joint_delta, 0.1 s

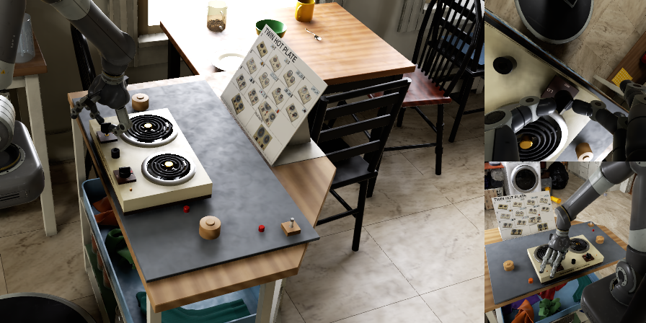R joints 14 10 33 133 -3 48 -122, 388 153 972, -10 17 -98, -49 85 20, 23, tips 0 -26 159, 30 96 176, 0 20 161, -30 97 176. Torso joints 763. Base. Camera -41 -1405 2050, 40 70 -59, 89 -45 8

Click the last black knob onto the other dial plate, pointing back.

R500503499499499498501485t500516491i500500500m500475485r500500500 B500500500
